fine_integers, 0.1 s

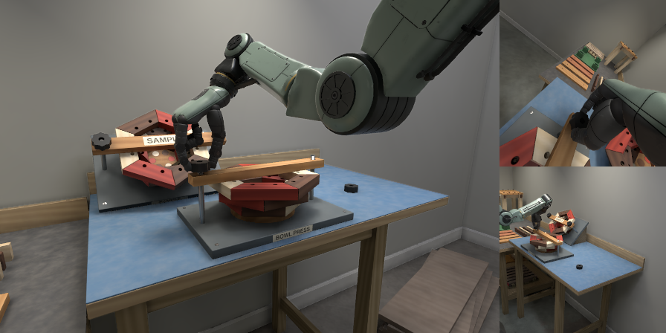R 444 460 161, 0 0 -100, -62 78 0, 20, tips 21 29 148, 21 83 150, 8 54 76, -13 52 68. Base. Camera -120 251 281, 96 17 -22, 17 -99 -1
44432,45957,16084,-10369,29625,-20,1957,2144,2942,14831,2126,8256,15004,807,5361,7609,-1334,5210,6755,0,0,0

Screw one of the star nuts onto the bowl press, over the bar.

44383,45882,15868,-10170,29690,-28,451,2570,7024,13283,2684,4381,13454,811,5287,7673,-1333,5219,6757,-11,0,1
